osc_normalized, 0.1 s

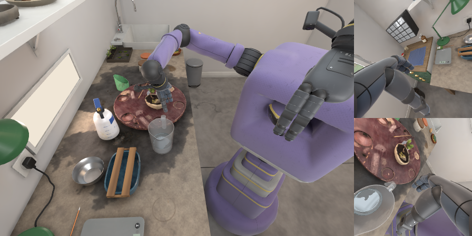R 389 -432 242, 0 41 -91, -78 -57 -25, 83, tips 17 -11 104, 26 92 107, 7 92 107. L 477 -4 524, 0 0 -100, -100 0 0, 83, tips 17 11 104, 26 -92 107, 7 -92 107. Camera 792 -12 740, -53 -47 -71, -68 74 1

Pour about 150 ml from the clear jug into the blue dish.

[-0.005, -0.032, -0.051, -0.013, 0.035, 0.007, -0.89, 0.000, 0.000, 0.000, 0.000, -0.008, 0.000, 0.000, -0.008, 0.000, 0.000, 0.000, 0.000, 0.000, 0.000, 0.000, -1.00, 0.000, 0.000, 0.000, 0.000, 0.000, 0.000, 0.000, 0.000, 0.000]
